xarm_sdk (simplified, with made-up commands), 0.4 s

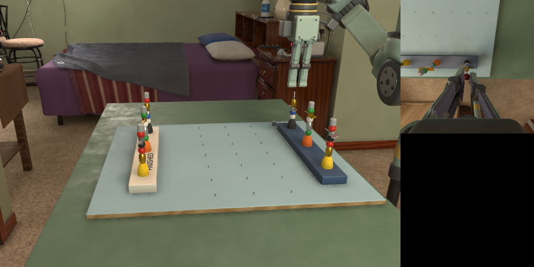R 474 -65 155, 0 0 -100, 1 -100 0, 12. Base. Camera 774 783 355, -7 -93 -37, -100 8 0
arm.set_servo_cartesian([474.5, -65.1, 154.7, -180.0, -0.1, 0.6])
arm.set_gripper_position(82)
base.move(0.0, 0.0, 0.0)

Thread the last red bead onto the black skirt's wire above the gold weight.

arm.set_servo_cartesian([474.2, -64.8, 150.4, -179.8, 0.1, 0.6])
arm.set_gripper_position(62)
base.move(-0.1, 0.0, 0.0)
